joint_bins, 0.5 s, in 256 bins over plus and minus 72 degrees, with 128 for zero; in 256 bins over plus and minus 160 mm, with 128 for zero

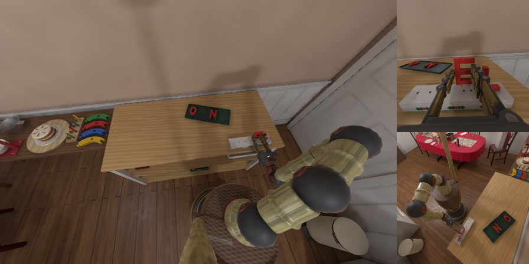R joints 40 43 39 113 120 92 -12, 532 -110 903, 93 35 -9, 35 -94 -1, 43. Torso joints 253. Base. Camera 41 202 1728, 48 11 -87, 21 -98 0

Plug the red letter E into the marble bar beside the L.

130 131 128 125 126 128 128 63 128 128 128 128
